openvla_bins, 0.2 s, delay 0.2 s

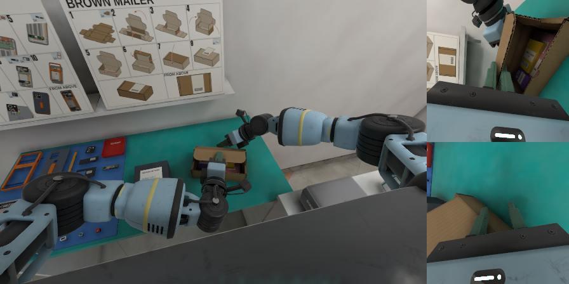R 43 11 747, -61 35 71, 68 -22 70, 40. L 20 51 582, 12 -55 82, -2 83 56, 8. Base. Head -13 49. Camera 617, 0 -66 -75

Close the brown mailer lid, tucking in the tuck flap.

128 128 128 128 128 128 72 128 128 128 128 128 128 20 128 128 128 128 128
